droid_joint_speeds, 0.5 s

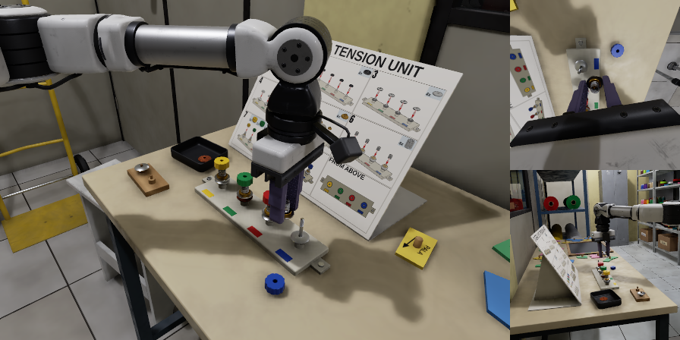R joints -42 86 87 96 93 93 -159, 768 -59 99, -1 0 -100, -97 -26 1, 29. Torso joints 605. Camera 478 -341 417, 54 65 -54, 78 -62 3

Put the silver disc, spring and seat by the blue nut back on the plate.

[0.11, -0.02, 0.02, -0.19, 0.03, -0.04, 0.00, 0.77, 0.000]
